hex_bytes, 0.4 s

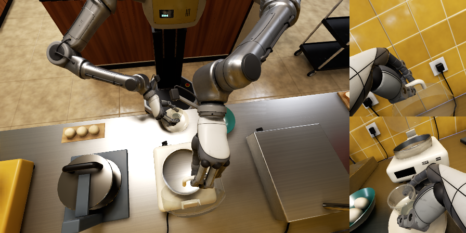R 36 714 350, 83 55 -5, -6 0 -100, 42, tips 14 20 134, 26 78 135, 7 79 135, -11 47 60. L 68 418 43, -15 85 -51, -13 50 86, 5, tips 17 -43 134, 26 -65 135, 7 -62 135, -11 -44 66. Camera 778, 3 90 44, 100 -4 0

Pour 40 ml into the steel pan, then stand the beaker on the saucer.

8018008018008008009417ED72282C80F87381580387381A80080080080AA537CF813803803FFF800800800800800800800800800800800800
